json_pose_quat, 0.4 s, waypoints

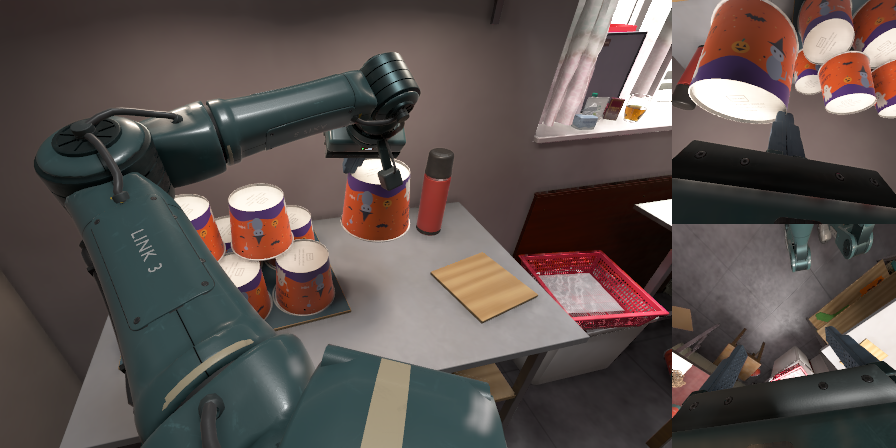R 317 -269 1005, 0 0 -100, 0 100 0, 110. L 556 347 986, 54 34 -77, -43 90 8, 0. Base. Camera 7 215 1259, 79 23 -57, 28 -96 0
{"right": {"position": [0.317, -0.269, 1.005], "rotation": [0.000, 0.000, -1.000, -0.001], "gripper": 0.110}, "left": {"position": [0.556, 0.347, 0.986], "rotation": [0.318, -0.197, 0.920, 0.114], "gripper": 0.000}, "base": [0.000, 0.000, 0.000]}

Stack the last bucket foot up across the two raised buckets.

{"left": {"position": [0.494, 0.478, 1.043], "rotation": [0.303, -0.297, 0.893, 0.150], "gripper": 0.003}}
